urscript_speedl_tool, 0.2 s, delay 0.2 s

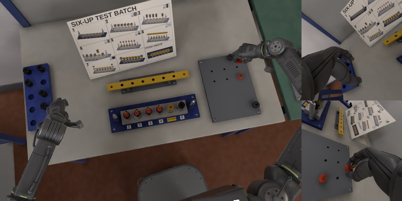R 385 1089 463, 0 100 1, -93 0 36, 15, tips 12 25 104, 21 52 106, 5 52 105, -8 33 49, -18 33 44. L -320 987 210, 0 100 0, 30 0 -95, 52, tips 12 -7 104, 20 -72 105, 5 -72 105, -8 -34 55, -18 -33 50. Base. Camera 1170, 0 97 25, 100 0 0

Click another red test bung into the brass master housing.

speedl(in_tool([0.159, 0.175, -0.020, 0.01, 0.02, 0.14]), a=5) # right
rq_move(254) # right
set_thumb([-0.002, -0.006, 0.003]) # right
set_index([0.000, 0.006, 0.003]) # right
set_middle([0.002, 0.008, 0.005]) # right
set_ring([-0.005, 0.003, -0.004]) # right
set_little([-0.001, 0.006, -0.006]) # right
speedl(in_tool([0.000, 0.000, 0.000, 0.00, 0.00, 0.00]), a=5) # left
rq_move(89) # left
set_thumb([0.000, 0.000, 0.000]) # left
set_index([0.000, 0.000, 0.000]) # left
set_middle([0.000, 0.000, 0.000]) # left
set_ring([0.000, 0.000, 0.000]) # left
set_little([0.000, 0.000, 0.000]) # left
set_base([0.000, 0.000, 0.00])
